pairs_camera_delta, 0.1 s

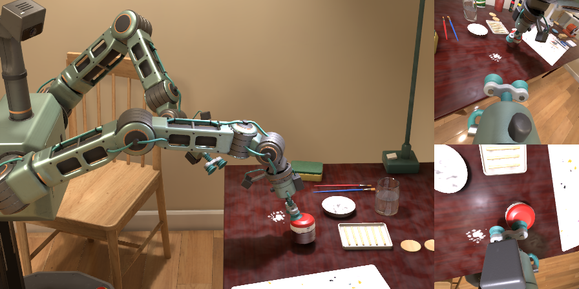R 198 179 1859, 35 88 32, 13 29 -95, 0. L 2 65 1988, 67 69 -27, -60 29 -74, 40. Camera 1094, -3 -88 -46

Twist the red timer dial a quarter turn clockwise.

R: position x=-34 y=-17 z=+16 rotation rx=+1.7 ry=-1.4 rz=+1.4 | L: position x=+1 y=+24 z=-16 rotation rx=-7.2 ry=-4.2 rz=-3.5
